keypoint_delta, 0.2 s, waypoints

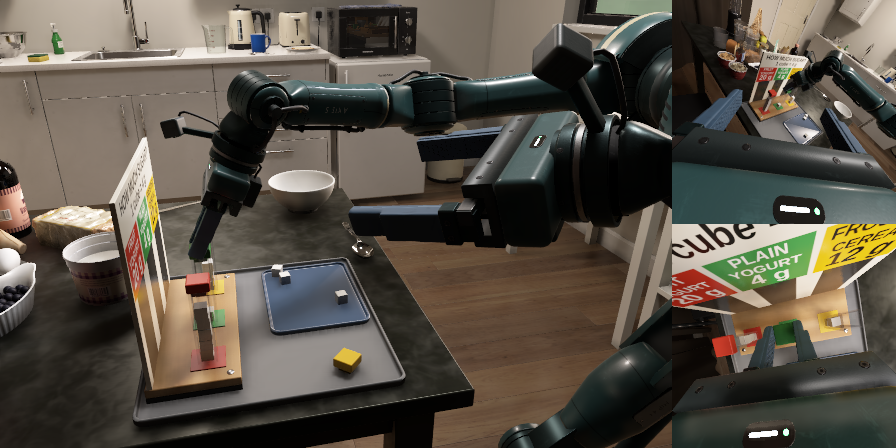R -190 306 635, -44 89 -10, -20 0 98, 27. L 51 137 393, -80 22 55, 52 -20 83, 110. Base. Camera 454, -1 40 91, 100 2 0

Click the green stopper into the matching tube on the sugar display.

R499500499504500492500500512 L500500500 B500500500
